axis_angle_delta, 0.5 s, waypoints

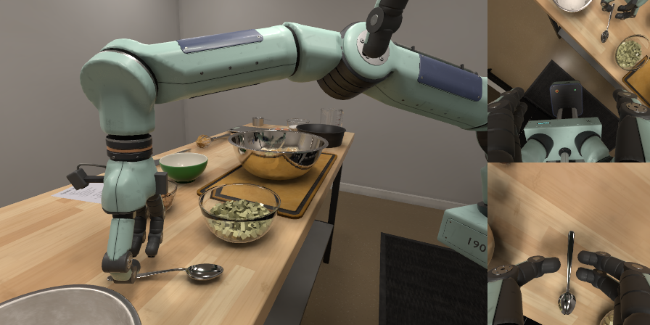R 807 -291 33, 5 1 -100, -28 -96 -3, 26, tips 0 -25 158, 15 23 161, -15 23 161. L 529 -61 360, 0 0 -100, 0 -100 0, 152, tips 0 92 177, 15 -91 178, -15 -91 178. Camera 764 101 320, -30 -90 -31, -95 32 1

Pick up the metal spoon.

right position: 0.1 -0.1 -3.3; rotation: -0.02 -0.99 -0.11 0.2; gripper: 2.5; thumb: 0.0 0.0 0.0; index: 0.0 0.0 0.0; middle: 0.0 0.0 0.0
left position: 0.0 0.1 0.0
